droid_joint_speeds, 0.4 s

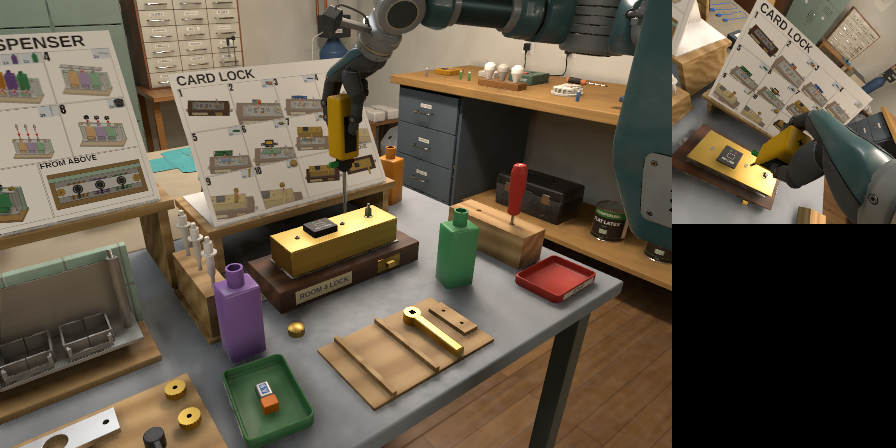R joints 89 21 -83 92 56 -80 69, 611 59 1090, -1 4 -100, 100 7 -1, 36, tips 15 23 124, 24 74 126, 7 74 125, -10 43 56, -22 42 51. Torso joints 754. Camera -84 472 1288, 78 -44 -44, -50 -87 -1

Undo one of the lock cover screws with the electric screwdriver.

[-0.04, -0.01, -0.01, -0.02, -0.03, 0.03, 0.01, 0.78, 0.000, 0.000, 0.000, 0.000, 0.000, 0.000, 0.000, 0.000, 0.000, 0.000, 0.000, 0.000, 0.000, 0.000, 0.000, 0.000]
